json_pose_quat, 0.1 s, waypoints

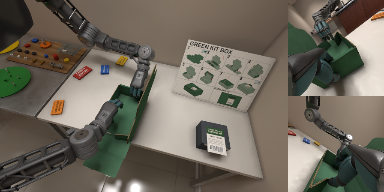R 436 -16 888, 6 52 -85, 9 85 52, 47, tips 15 15 125, 21 78 126, 4 77 125, -12 78 122. L 491 152 837, -1 -14 -99, 6 99 -14, 7, tips 15 -39 123, 21 -60 125, 4 -61 125, -12 -61 122. Base. Camera 617 -319 1455, -10 60 -79, 97 24 7
{"right": {"position": [0.436, -0.016, 0.888], "rotation": [0.017, 0.051, 0.961, 0.270], "gripper": 0.047, "thumb": [0.015, 0.015, 0.125], "index": [0.021, 0.078, 0.126], "middle": [0.004, 0.077, 0.125], "ring": [-0.012, 0.078, 0.122]}, "left": {"position": [0.491, 0.152, 0.837], "rotation": [0.001, -0.029, -0.997, 0.068], "gripper": 0.007, "thumb": [0.015, -0.039, 0.123], "index": [0.021, -0.060, 0.125], "middle": [0.004, -0.061, 0.125], "ring": [-0.012, -0.061, 0.122]}, "base": [0.000, 0.000, 0.000]}

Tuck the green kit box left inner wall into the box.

{"right": {"position": [0.448, -0.074, 0.927], "rotation": [0.051, 0.155, 0.946, 0.279], "gripper": 0.012, "thumb": [0.017, 0.041, 0.119], "index": [0.021, 0.063, 0.123], "middle": [0.004, 0.069, 0.124], "ring": [-0.012, 0.073, 0.122]}, "left": {"position": [0.491, 0.150, 0.873], "rotation": [0.001, -0.028, -0.997, 0.068], "gripper": 0.028, "thumb": [0.015, -0.026, 0.124], "index": [0.021, -0.070, 0.125], "middle": [0.004, -0.069, 0.125], "ring": [-0.012, -0.069, 0.121]}}
